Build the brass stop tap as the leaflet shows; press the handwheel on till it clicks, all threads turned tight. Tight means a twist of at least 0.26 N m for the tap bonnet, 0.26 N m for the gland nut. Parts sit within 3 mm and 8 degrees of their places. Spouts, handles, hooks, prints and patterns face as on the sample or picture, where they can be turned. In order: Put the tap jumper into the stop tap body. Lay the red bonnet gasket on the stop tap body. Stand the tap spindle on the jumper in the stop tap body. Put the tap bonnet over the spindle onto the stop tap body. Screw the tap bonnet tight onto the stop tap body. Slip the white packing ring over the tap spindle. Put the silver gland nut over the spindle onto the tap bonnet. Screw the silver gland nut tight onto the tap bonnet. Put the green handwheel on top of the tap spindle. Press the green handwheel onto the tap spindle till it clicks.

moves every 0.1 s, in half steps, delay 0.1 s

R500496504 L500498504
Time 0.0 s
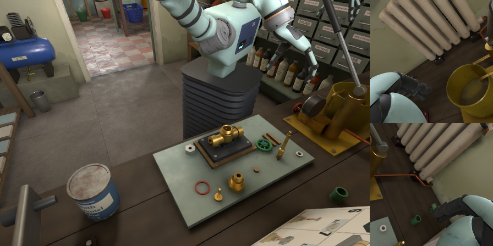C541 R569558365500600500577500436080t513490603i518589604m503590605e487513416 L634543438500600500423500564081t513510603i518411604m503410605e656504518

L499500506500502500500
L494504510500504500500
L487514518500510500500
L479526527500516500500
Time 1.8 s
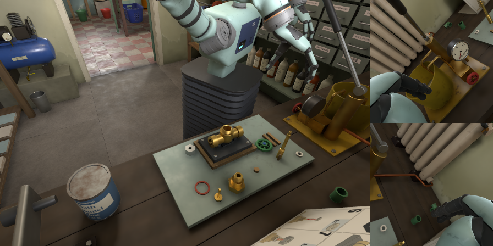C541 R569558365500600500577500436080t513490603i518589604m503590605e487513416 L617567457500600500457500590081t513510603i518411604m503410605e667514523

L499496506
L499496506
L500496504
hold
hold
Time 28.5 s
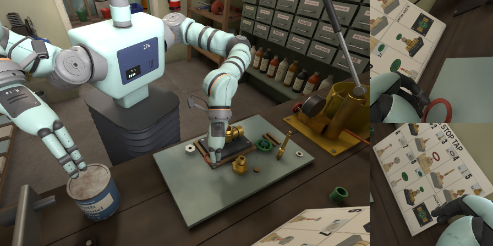C541 R453558300500600500577500436080t513490603i518589604m503590605e371513351 L523606340500600499504501600022t513485591i513437592m505464559e555564433

L534448566
L536458570502498501500
L536476567
L532492562502498501500
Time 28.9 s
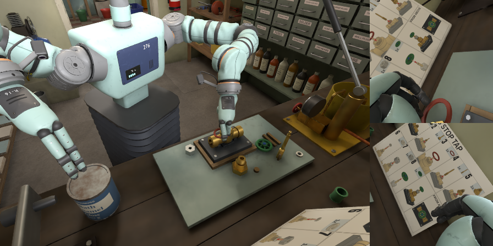C541 R453558300500600500577500436080t513490603i518589604m503590605e371513351 L531597354500600499502501600022t513485591i513437592m505464559e562559447

L523500545
L515502528
L508500514
hold
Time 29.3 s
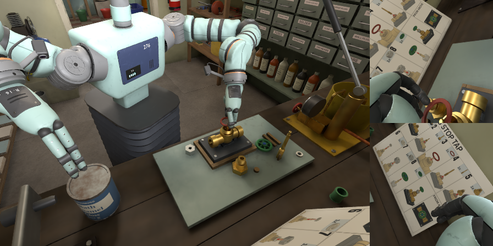C541 R453558300500600500577500436080t513490603i518589604m503590605e371513351 L535597362500600500502500600022t513485591i513437592m505464559e565559454

hold
hold
L501500503496500502500
L502506504494500506500
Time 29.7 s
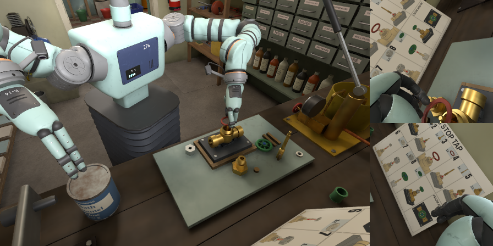C541 R453558300500600500577500436080t513490603i518589604m503590605e371513351 L535597362499600499502501600022t513485591i513437592m505464559e565559454

L502512504
L501516503499500502500
L499518502
L498518503
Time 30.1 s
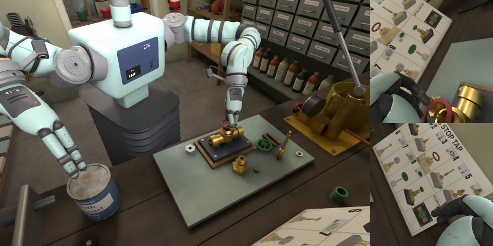C541 R453558300500600500577500436080t513490603i518589604m503590605e371513351 L536601362497600498502503600022t513485591i513437592m505464559e565563455

L500514504
L501510503
hold
hold
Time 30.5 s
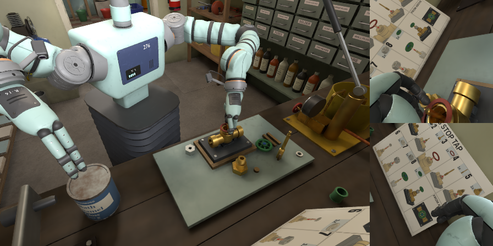C541 R453558300500600500577500436080t513490603i518589604m503590605e371513351 L536604362497600498502503600022t513485591i513437592m505464559e565564455

hold
Li500501500
Lt501500500i500500501
L500498504t500501500i500499500
L500500504
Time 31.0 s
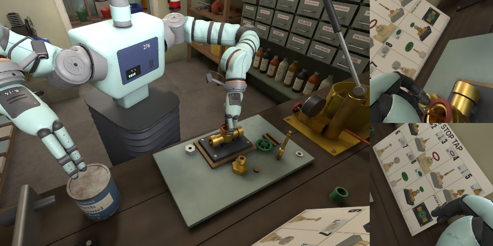C541 R453558300500600500577500436080t513490603i518589604m503590605e371513351 L536604362497600498502503600022t514485591i513437592m505464559e565564455

L500502504
L499502502
L499502502
hold
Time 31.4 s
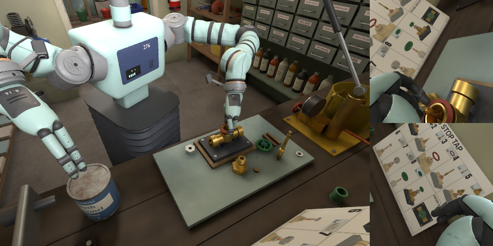C541 R453558300500600500577500436080t513490603i518589604m503590605e371513351 L535605362497600498502503600024t513486591i513436592m505464559e565565455

hold
hold
L500500504
L500502504
L501504503
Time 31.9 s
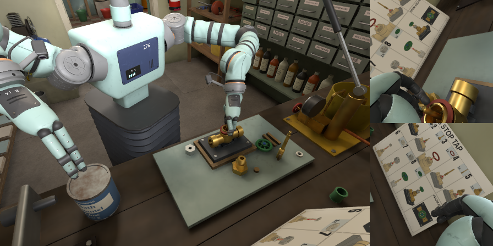C541 R453558300500600500577500436080t513490603i518589604m503590605e371513351 L535606362497600498502503600024t513486591i513436592m505464559e565565455

L501504503
hold
hold
hold
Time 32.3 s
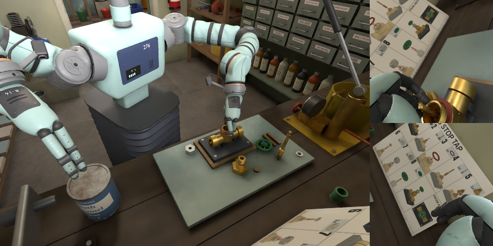C541 R453558300500600500577500436080t513490603i518589604m503590605e371513351 L536607362497600498502503600024t513486591i513436592m505464559e565566455

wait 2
Lt500503500i500497500
Lt499506502i499494501m500500501
Lt499505501m500500502
hold
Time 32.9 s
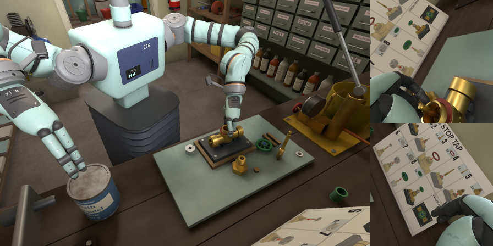C541 R453558300500600500577500436080t513490603i518589604m503590605e371513351 L536607362497600498502503600029t513490592i513432592m505464560e565566455

L498496503i500499500m500500502
L498490503
L501480503
L501468503501500498500
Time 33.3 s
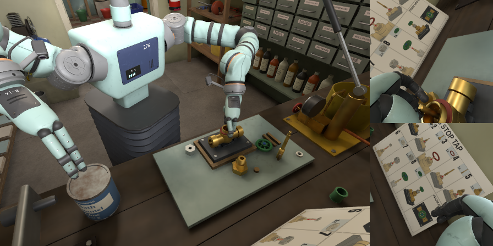C541 R453558300500600500577500436080t513490603i518589604m503590605e371513351 L535606362497600498502502600032t512491592i513430593m505464562e565565455

L499456502502500497500
L499452502502500497500
L498454503502500497500
L500466504
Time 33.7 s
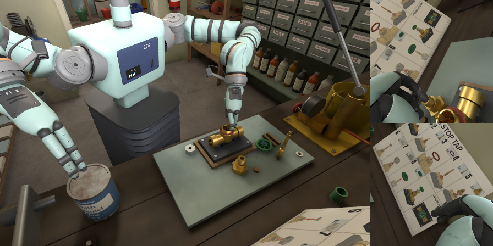C541 R453558300500600500577500436080t513490603i518589604m503590605e371513351 L535597362499600499502501600032t512491592i513430592m505464562e565558454

L501480503501500498500
L501490503
hold
hold
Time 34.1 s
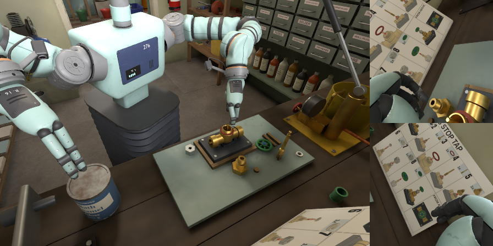C541 R453558300500600500577500436080t513490603i518589604m503590605e371513351 L536593362500600500502500600032t512491592i513430592m505464562e565556454

hold
Lt501502503i500497504
Lt501507509i499491510
Lt501513511i500485511
Lt500516508i501486507
Lt502511503i501493502
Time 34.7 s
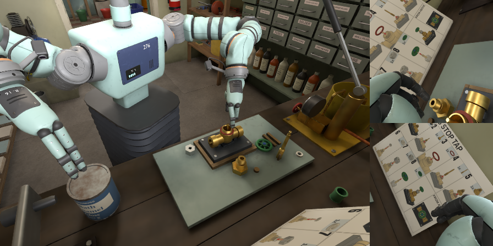C541 R453558300500600500577500436080t513490603i518589604m503590605e371513351 L535593362500600500502500600049t513501602i512416604m505464562e565556454

Lt500506500i501497500
Lt499503500
hold
hold
L509496501500498500500t500492501i500503501
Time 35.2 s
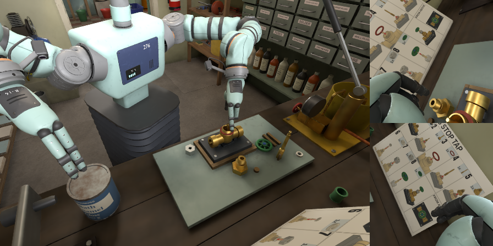C541 R453558300500600500577500436080t513490603i518589604m503590605e371513351 L535593362500600500502500600061t513511603i513411604m505464562e565556454

L521496497500494500500t500488501i500508501
L541496491500488500500t500485501i500511501
L562496484500484500500t500487500i500512500
L581496480500480500500t500488500i500513500
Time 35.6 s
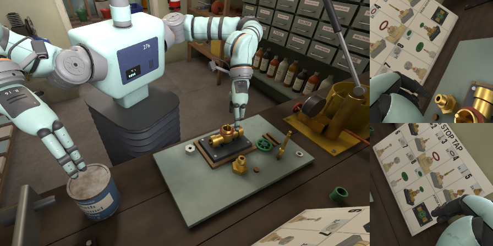C541 R453558300500600500577500436080t513490603i518589604m503590605e371513351 L542593360500600500495500600043t513498605i513421605m505464562e564556453

L594496474498476499500t500487500i500513500
L600496473498474499500t500488500i500513500
L599496475498474499500t500499500i500503500
L587494479499476497500t500499500i500501500m500500499
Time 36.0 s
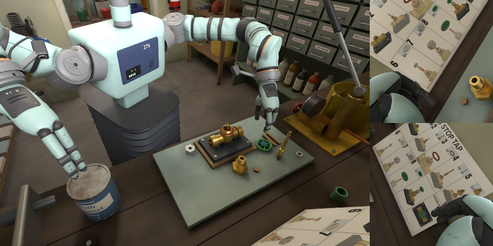C541 R453558300500600500577500436080t513490603i518589604m503590605e371513351 L563593354499600500478499597021t513483605i513436605m505464562e563557449

L570496483499482497500t500501500i500502500m500500501
L547496489498488499500t500496500i500505500
L529496495498492499500t500496500m500500501
Lt500497500i500502500
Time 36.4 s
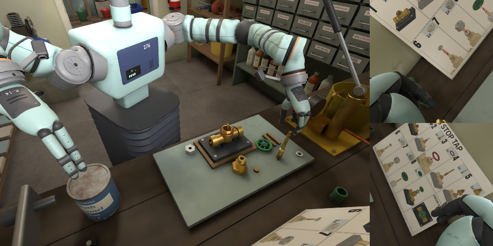C541 R453558300500600500577500436080t513490603i518589604m503590605e371513351 L577593350499600500466500594019t513483605i513439605m505464563e561557445

Lt500497500i500502500m500500498
Lt500499500m500499500
L501498503t500498500i500503500m500500499
Lt499500500i499500500m500500501
hold
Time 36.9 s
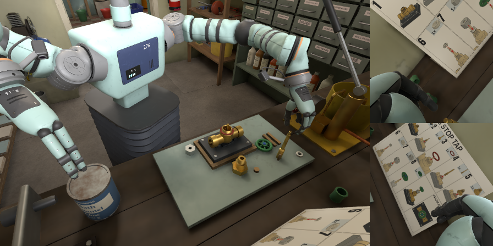C541 R453558300500600500577500436080t513490603i518589604m503590605e371513351 L578593350500600500465500594015t513480605i513442605m505464562e561557445

L498498503
L498504503
L500514504
L500524504
L501530503
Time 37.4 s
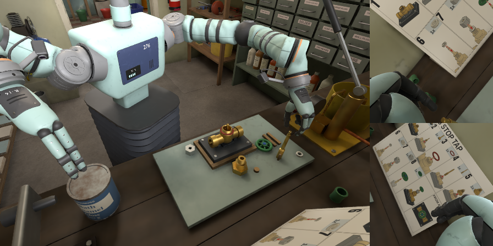C541 R453558300500600500577500436080t513490603i518589604m503590605e371513351 L578595350500600500465500594015t512480605i512441605m505464562e562559445

L499526502
L500518504
L500508504
hold
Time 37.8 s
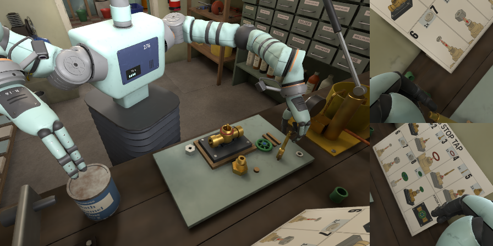C541 R453558300500600500577500436080t513490603i518589604m503590605e371513351 L578601350500600500465500594015t512480605i512441605m505464562e562562445

hold
Lt500497500i500503500
Lt500494500i500505500
Li500505500
Lt500495500i500505500
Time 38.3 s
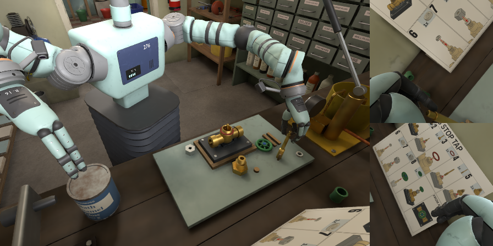C541 R453558300500600500577500436080t513490603i518589604m503590605e371513351 L578601350500600500465500594010t512477605i513444605m505464562e562562445

Lt500495500i500505500
Lt500495500i500505500
Lt500495500i501506500
Lt500495500i501506500
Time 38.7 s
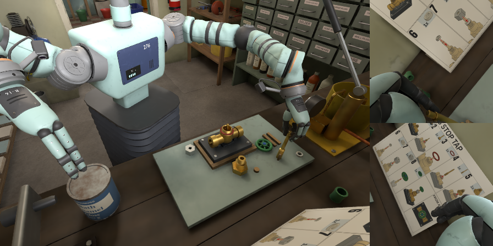C541 R453558300500600500577500436080t513490603i518589604m503590605e371513351 L578601350500600500465500594002t512471605i513450606m505464562e562562445

Lt500498499i500502499
Lt501494498i501505498m500500499
Lt501492497i501507497m500500497
hold
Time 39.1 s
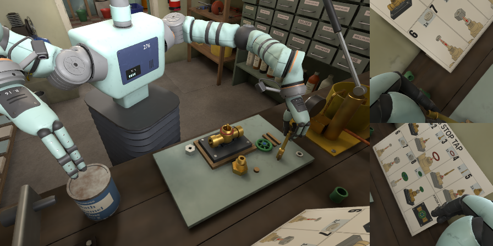C541 R453558300500600500577500436080t513490603i518589604m503590605e371513351 L578601350500600500465500594000t513470605i513451606m505464562e562562445

Li501507498m500500497
Lm500500497
hold
hold
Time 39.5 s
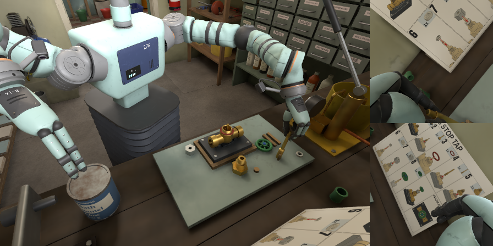C541 R453558300500600500577500436080t513490603i518589604m503590605e371513351 L578601350500600500465500594000t513469604i513451606m506463558e562562445

L499488502m500500497
L499476502
L500462504
L497450505
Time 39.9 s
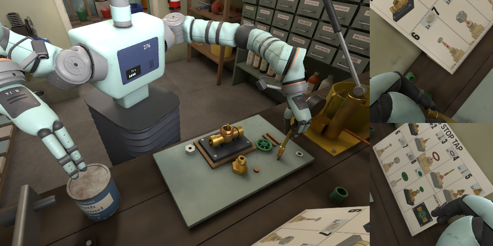C541 R453558300500600500577500436080t513490603i518589604m503590605e371513351 L578597350500600500465500594000t513469604i513451606m506463555e562559445

L487444506500502500500
L475442510500506500500e500464504
L455446515500512500500
L440452521500516500500
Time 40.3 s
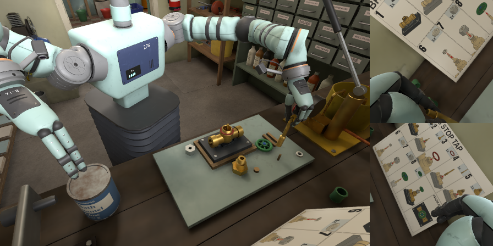C541 R453558300500600500577500436080t513490603i518589604m503590605e371513351 L572585351500600500470500595000t513469604i513451606m506463555e562552447

L433456524500518500500
L431456523500518500500
L431454520502518501500
L430456522502518501500
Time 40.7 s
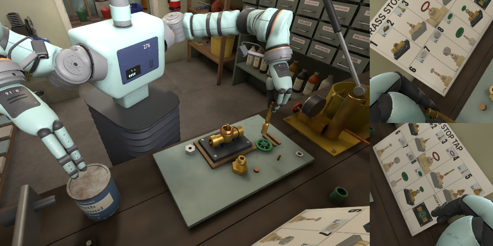C541 R453558300500600500577500436080t513490603i518589604m503590605e371513351 L557576356501600500483500598000t513469604i513451606m506463555e562547450

L427466523499520502500
L426476524499520502500
L431488523502516501500
L441498519502514501500
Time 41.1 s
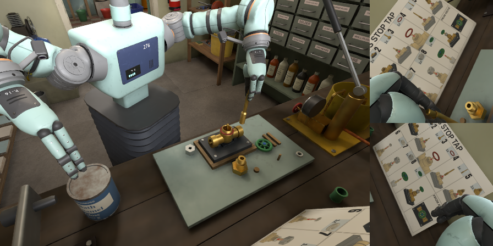C541 R453558300500600500577500436080t513490603i518589604m503590605e371513351 L542571360501600500496500600000t513469604i513451606m506463555e562544452

L458502514501510503500
L475502510499506502500
hold
hold
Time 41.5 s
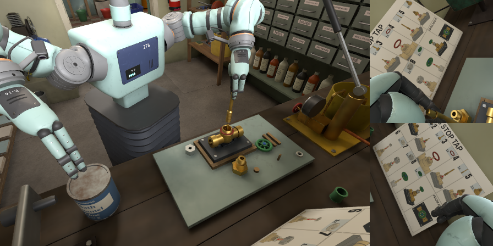C541 R453558300500600500577500436080t513490603i518589604m503590605e371513351 L535572362500600500502500600000t513469604i513451606m506463555e563544453

L498496503502502501500
L498496503
L501496503500500500500
hold
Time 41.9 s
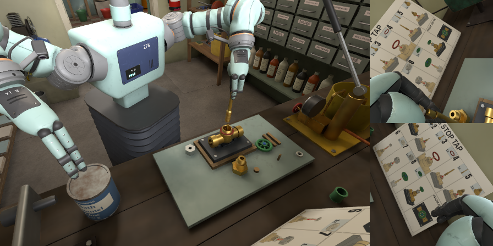C541 R453558300500600500577500436080t513490603i518589604m503590605e371513351 L535572362500600500502500600000t513469604i513451606m506463555e562544452

hold
L500500504494500501500
L501504506490500501500
L501506506493500500500
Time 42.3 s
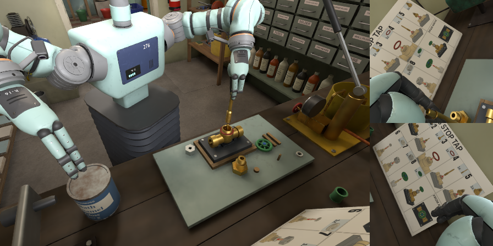C541 R453558300500600500577500436080t513490603i518589604m503590605e371513351 L535573362500600497502503600000t513469604i513451606m506463555e563545454

L500508504
L501508503497500501500
L499508502
hold
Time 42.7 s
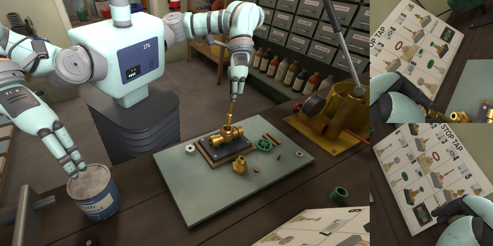C541 R453558300500600500577500436080t513490603i518589604m503590605e371513351 L535575362499600495502505600000t513469604i513451606m506463555e564548455

L500498504
hold
hold
L500504504
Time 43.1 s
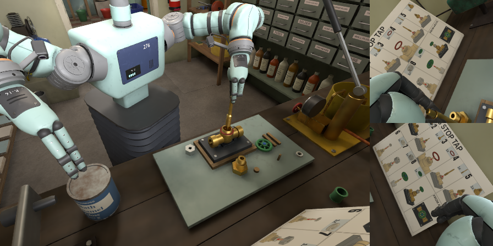C541 R453558300500600500577500436080t513490603i518589604m503590605e371513351 L535575362499600495502505600000t513469604i513451606m506463555e564548455

L500514504499500502500
L500522504
L501528506i501508497m500499499
L500524504
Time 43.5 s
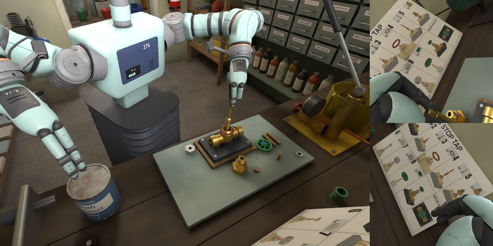C541 R453558300500600500577500436080t513490603i518589604m503590605e371513351 L536580362498600494502506600000t513469604i513452606m506463555e565551455

L500518504
L498510503
hold
hold
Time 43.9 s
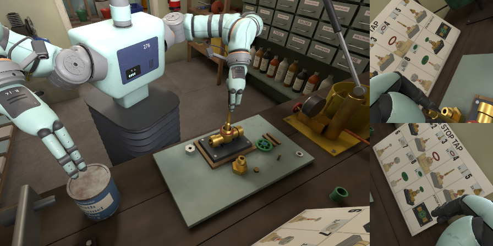C541 R453558300500600500577500436080t513490603i518589604m503590605e371513351 L535584362499600494502506600000t513470604i513452605m506462554e565553456

hold
L501496503t501497499i501504499
Lt500499500i500501500
Lt500501500i500499500
Lt500502500i500498500
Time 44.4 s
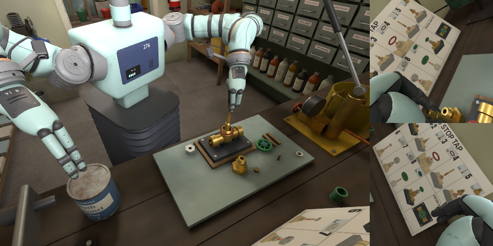C541 R453558300500600500577500436080t513490603i518589604m503590605e371513351 L536583362498600494502506600003t513472605i513450606m506462554e565553456

Lt500502500i500498500
Lt500503500i500497500
Lt500505500i499495500m500500502
hold
Lm500502504
